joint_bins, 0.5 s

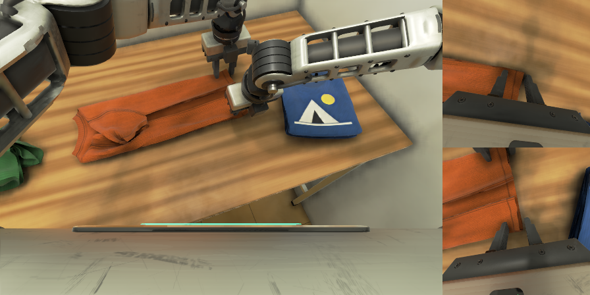R joints 84 29 -108 110 -123 65 72, 433 -57 818, 33 11 -94, 34 -94 1, 34. L joints 83 -6 -109 40 -86 71 68, 567 -8 817, 9 3 -99, 34 -94 0, 36. Torso joints 390. Base. Head 0 63. Camera 103 0 1242, 45 0 -89, 0 -100 0

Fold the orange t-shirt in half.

126 130 129 125 131 123 124 79 125 121 127 116 128 132 123 83 128 128 128 128 128 128
